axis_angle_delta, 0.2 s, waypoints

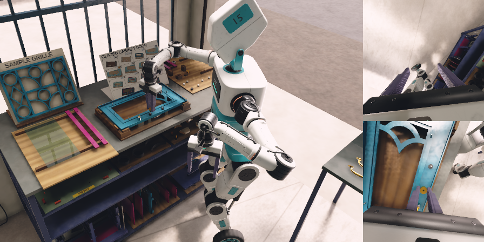R 465 -143 95, 0 -1 -100, -69 73 0, 24. L 260 419 169, 0 0 -100, 94 -35 0, 95. Base. Camera 465 1294 1123, -10 -78 -61, -100 9 4

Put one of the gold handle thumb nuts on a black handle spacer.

right position: 0.3 0.4 -0.2; rotation: 0.32 -0.95 -0.07 0.1; gripper: 0.0
left position: 0.0 0.0 0.0
base: 0.0 0.0 0.0
